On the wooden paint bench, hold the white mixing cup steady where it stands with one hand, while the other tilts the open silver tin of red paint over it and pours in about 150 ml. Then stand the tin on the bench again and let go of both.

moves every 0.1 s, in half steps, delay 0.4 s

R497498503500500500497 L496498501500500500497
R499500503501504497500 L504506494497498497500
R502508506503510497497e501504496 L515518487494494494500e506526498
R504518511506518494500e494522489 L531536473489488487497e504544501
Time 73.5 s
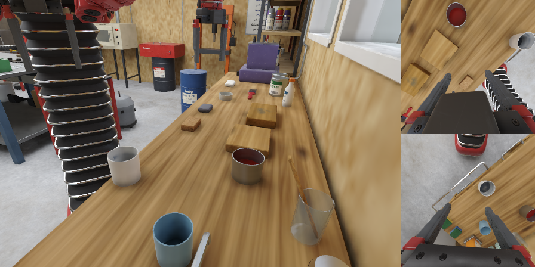C527 R420523374500600500589500545080e377461397 L507526435500600500411500455080e460464447

R508528518509526491497 L547554463483484480500e505564503
R512536523513532487500 L557566451477482476497
R512540523517536488497e480538485 L563570449475480475500e502572506
R512538523517538488500e487518487 L562570446473478475497e503576508
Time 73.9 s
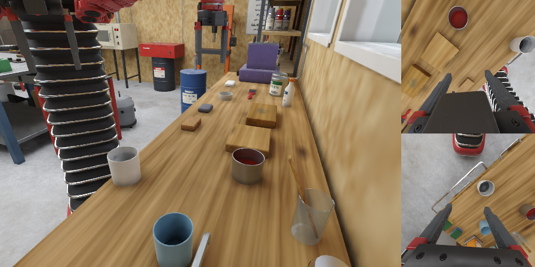C527 R421524375501600502591498542074e377462397 L509529433503600498412501453074e460466447

R512538523517536488497e488506489 L565572449472478473500e501576508
R512536523517536488500 L564572447470478474497
R511536521519536487497 L563570447468478475500
R510536522520536489500 L559568449469480477497
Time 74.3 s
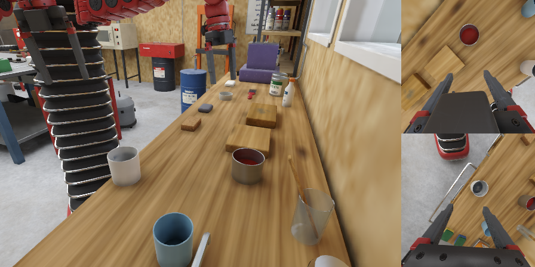C527 R423531378509599509597489521068e374469395 L521542424517597486419506442068e461477448

R511538521520536491497e487568492 L556566452469482477500e505526496
R514536523523536492500 L548556461472484480497e514536497
R513536521523534492497 L535542471478488484500
R510538522523534494500 L520524485486492490497
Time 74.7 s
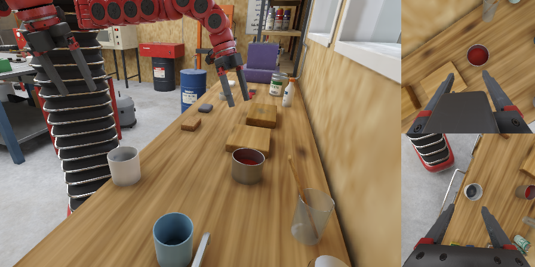C527 R426539382519597517598481495062e369473394 L533556414534590472429505430062e462488449

R510538524523534494497 L508508491
R508536523524534496500 L499498498497498497497
R507534521526532496497
R509536520526532496500 L496498501500500500497
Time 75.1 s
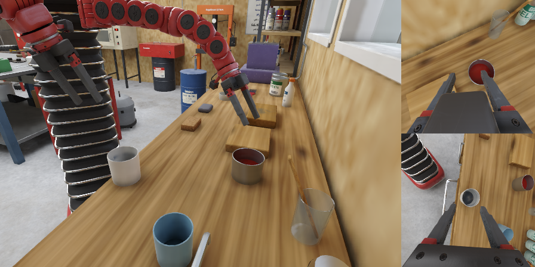C527 R429546386529592526593479470056e366484393 L542567407546581463436501423056e465495449

R511536520527532497497 L498498501
R508534518527530499500 L498498501500500500497
R508534518527528499497
R505530515523524499500 L497496503500500500497
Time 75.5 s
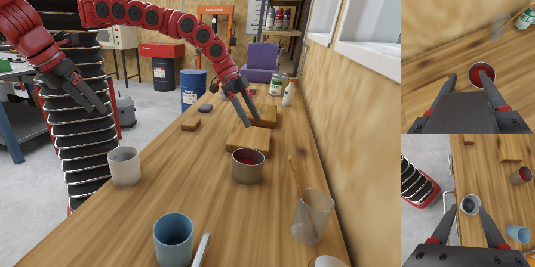C527 R431554390537586534583484447050e363493393 L542568406548579462437500422050e465496449

R502522512518520498497
R499512511512512498500 L497496503500500500497
R498504507506506500497
L498496501499500498497
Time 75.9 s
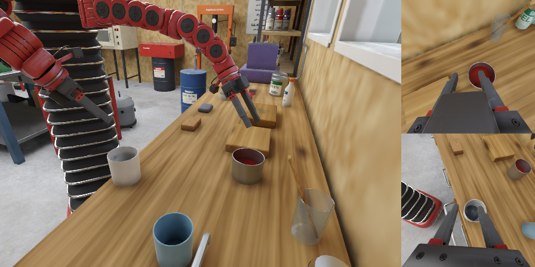C527 R434561394545580540571495430044e361501393 L542568406548579462437500422044e465496449

R498498501500500500497
L498498501500500500497
R499498503498500501497
L497496503500500500497
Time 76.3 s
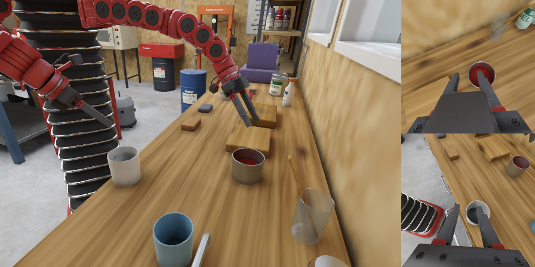C527 R434564395548576543566500425038e359505393 L542568406548579462437500422038e465496449

R497498503500500500496 L497496503
hold
hold
hold
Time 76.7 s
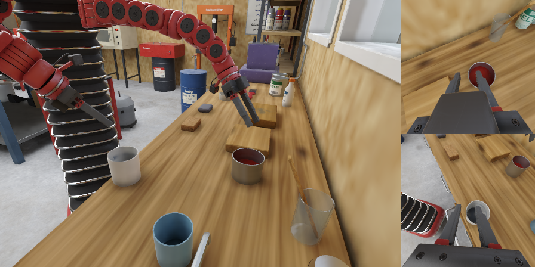C527 R434564395548577542566500425032e359505393 L542568406548579462437500422032e465496449

R496496501 L497496503
R495494504 L497494503
hold
L496494501
hold
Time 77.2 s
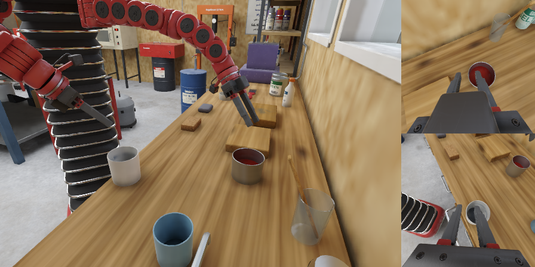C527 R434564395548577542566500425028e359505393 L542568406548579462437500422032e465496449

hold
R498500501 L498498501
R498508501e503510497 L498506501e506512498
R498524501e503526497 L497522503e504528499
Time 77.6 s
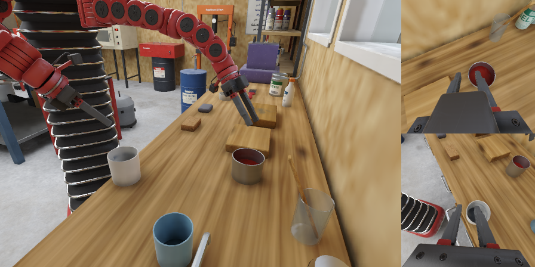C527 R434564395548577542566500425028e359505393 L542567406548579462437500422032e465495449

R497540503e501544497 L497540503e504544499
R498550501e502554499 L498550501e504554499
R498554501e504556499 L498554501e506558498
R498550501e504552499 L499548503e504552499
R499536503e502544499 L499534503e502544499
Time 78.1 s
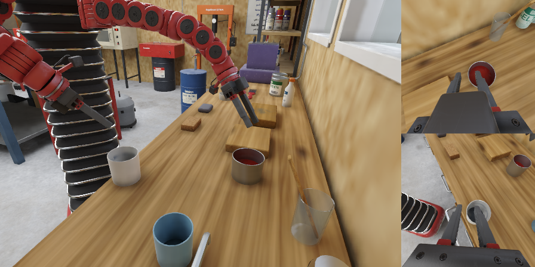C527 R434566395548577542566500425028e359507393 L542569406548579462437500422032e465497449

R497518503e501530497 L499516503e501530497
hold
hold
hold
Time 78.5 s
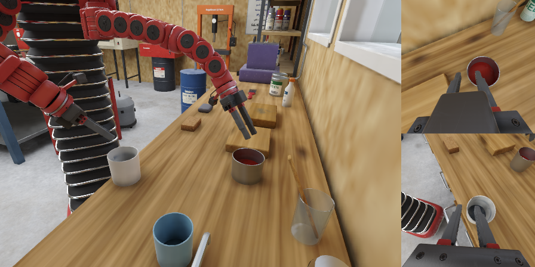C527 R434576395548577543566500425028e359517393 L542580406548579462437500422032e465507449

hold
hold
R498498501 L505514496
L511532490
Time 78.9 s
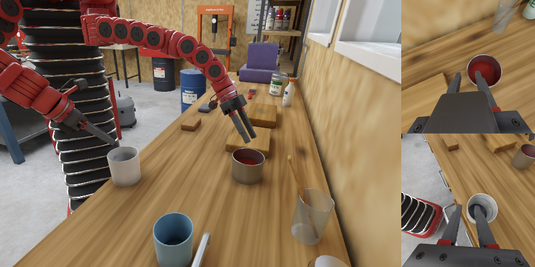C527 R434579395548577542566500425028e359520393 L542582406548579462437500422032e465510449

L521552487
L524562484498502501500
L520558485
L513546487
L506522492
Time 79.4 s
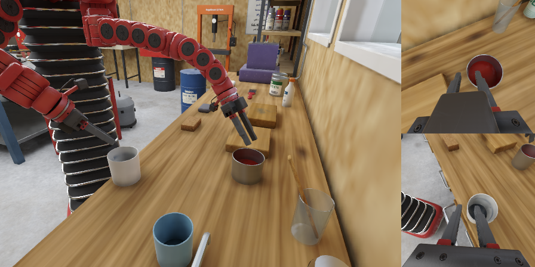C527 R434579395548577542566500425028e359520393 L543585405548579462437500422032e467512449

hold
hold
L499494503499500498468
L499496503
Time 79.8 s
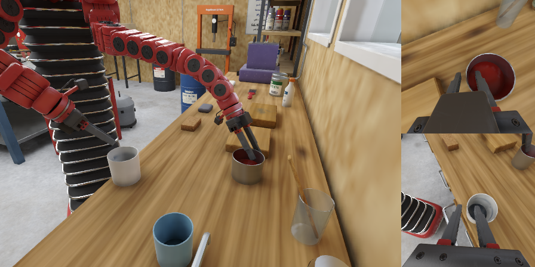C527 R434579395548577542566500425028e359520393 L548596401547579461437500423032e473524449

L499496503500500500500
hold
L497496503
hold
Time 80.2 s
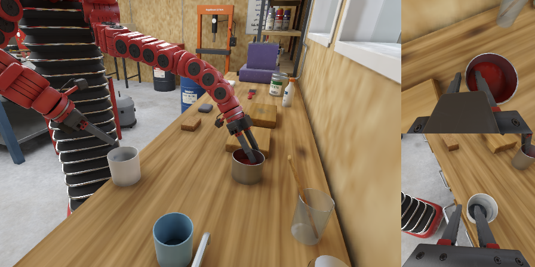C527 R434579395548577542566500425028e359520393 L548598401547579461437500423032e473525449

hold
hold
R504510505 L493484504503496503500
R509524509 L489466506505494509500
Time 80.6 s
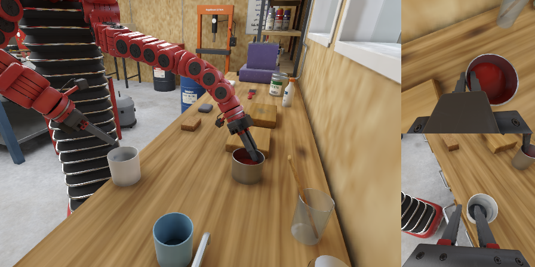C527 R434579395548577542566500425028e359520393 L548597401547579460437499423009e474525450

R515540514 L481444500506494517500
R518548515 L473428488504500520500
R516544516497500499500 L463432464503514514500
R510534516497500499497 L449452443500530506500
R503518508 L440464429498540501500
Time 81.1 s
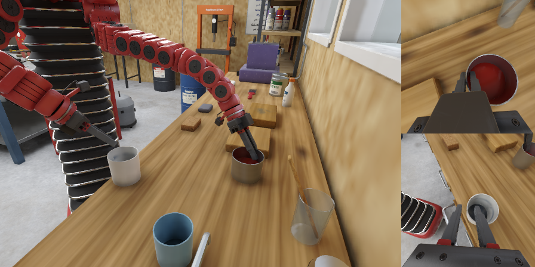C527 R435581396548577543566501425028e360521393 L548596401546581463438499421009e474522448

R499506503500500500497 L436466429497542497500
L433464432496542495500e477514482
R496496501500500500497 L429468439496542495500e476524485
L427474444496542493500e475536489
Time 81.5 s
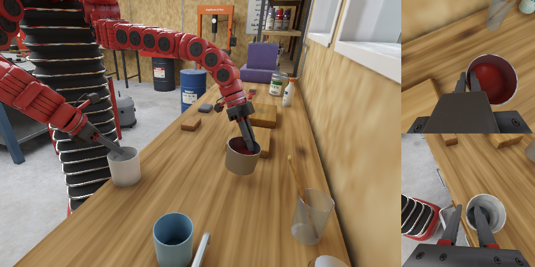C527 R438590398548577543566500425025e363526394 L541586395535586462432495427009e475513446

R496498501500500500497 L424474449496542493500
L423472454495540491500
R499498503500500500497 L423472458495540491500
R499496503 L419476466494542489500
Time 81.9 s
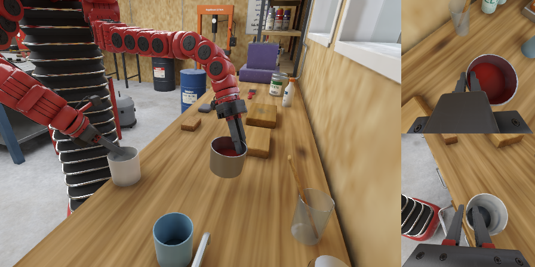C527 R439591398548577543566500425019e364526395 L530580382525584453415496448009e470514443

R497496503499500498497 L419472472494542489500
L419476479494540489500
R496498501500500500497 L418474481496540487500
L418476487495540485500
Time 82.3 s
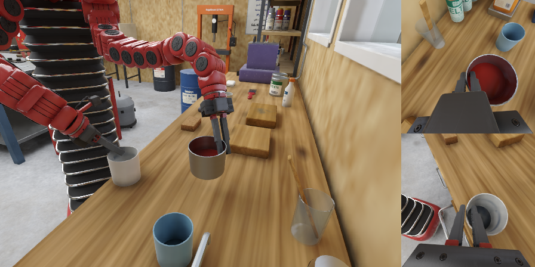C527 R439591398548577543566500425013e364526394 L515576373516582445404501473009e465523443

R498498501500502500497 L420474493497538484500
L422474501497538484500
L421476503496538482500
R497498503500500500506 L425474508496538480500
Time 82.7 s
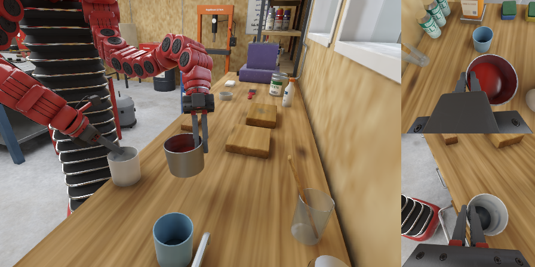C527 R439591398548576543566500425006e363526395 L500572368508580440400509500009e463529445

L426476512497536480500
L434478518497532480500
L439478518498530482500
L453482516499524485500
